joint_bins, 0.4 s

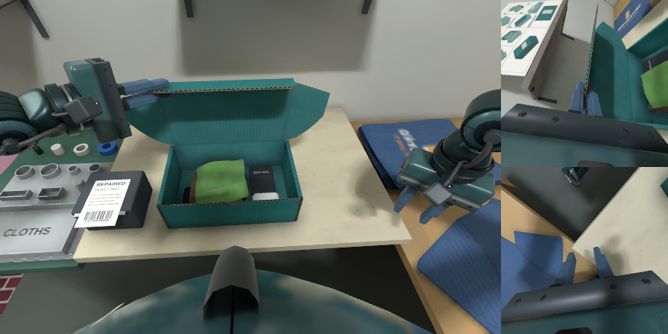R joints 95 80 -103 129 -94 83 -95, 335 -320 104, 0 0 -100, 59 81 0, 34. L joints 64 70 -68 125 -113 13 -65, 492 128 278, 63 -76 -16, -24 0 -97, 6. Torso joints 430. Base. Head -3 48. Camera 107 -4 497, 67 -4 -74, -5 -100 0

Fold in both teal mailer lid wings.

128 128 128 128 128 128 128 79 60 117 176 125 52 100 137 0 128 128 128 128 128 128
